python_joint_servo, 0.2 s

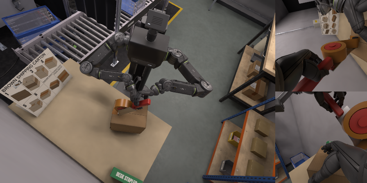R joints 58 37 -78 135 11 -58 115, 422 65 1008, 10 79 -61, 98 3 19, 81, tips 12 -10 103, 18 90 104, 3 89 105, -11 90 102, -23 86 86. L joints 92 49 -77 125 53 -39 -17, 525 28 1167, 86 -16 -48, 10 98 -16, 15, tips 19 -26 104, 17 -57 106, 4 -51 105, -10 -43 100, -23 -46 91. Torso joints 715. Base. Camera 899 -40 1972, -50 5 -87, -21 96 18
right.servo_j([1.008, 0.644, -1.356, 2.351, 0.199, -1.019, 2.013])
right.gripper.move(0.081)
right.move_thumb(0.012, -0.010, 0.103)
right.move_index(0.018, 0.090, 0.104)
right.move_middle(0.003, 0.089, 0.105)
right.move_ring(-0.011, 0.090, 0.102)
right.move_little(-0.023, 0.086, 0.086)
left.servo_j([1.599, 0.856, -1.345, 2.179, 0.927, -0.682, -0.301])
left.gripper.move(0.015)
left.move_thumb(0.019, -0.026, 0.104)
left.move_index(0.017, -0.057, 0.106)
left.move_middle(0.004, -0.051, 0.105)
left.move_ring(-0.010, -0.043, 0.100)
left.move_little(-0.023, -0.046, 0.091)
torso.move(0.715)
base.move(0.000, 0.000, 0.000)

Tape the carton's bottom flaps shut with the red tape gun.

right.servo_j([1.096, 0.804, -1.378, 2.429, 0.377, -0.913, 1.905])
right.move_thumb(0.012, -0.011, 0.104)
right.move_index(0.019, 0.089, 0.104)
right.move_middle(0.003, 0.089, 0.106)
right.move_ring(-0.011, 0.091, 0.102)
left.servo_j([1.621, 0.986, -1.361, 2.212, 1.055, -0.623, -0.422])
left.gripper.move(0.000)
left.move_thumb(0.011, -0.065, 0.081)
left.move_index(0.016, -0.026, 0.091)
left.move_middle(0.004, -0.040, 0.100)
left.move_ring(-0.009, -0.041, 0.100)
